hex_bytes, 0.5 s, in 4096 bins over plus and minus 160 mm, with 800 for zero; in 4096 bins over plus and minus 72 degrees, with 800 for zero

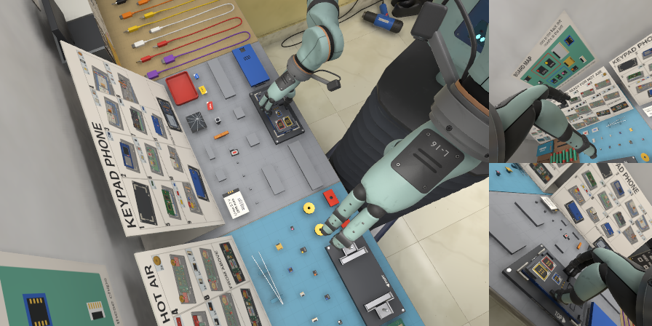R 75 760 428, 0 100 0, -91 0 -42, 36, tips 13 15 105, 18 63 105, 3 64 105. L 118 336 83, 0 100 0, 71 0 70, 81, tips 13 10 103, 18 -89 104, 3 -90 105. Base. Camera 799, -1 94 34, 100 1 0

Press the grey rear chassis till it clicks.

8017F08847F58008008D08008008008008008008008008007F780A7FB800800800000800800800800800800800800800800800800
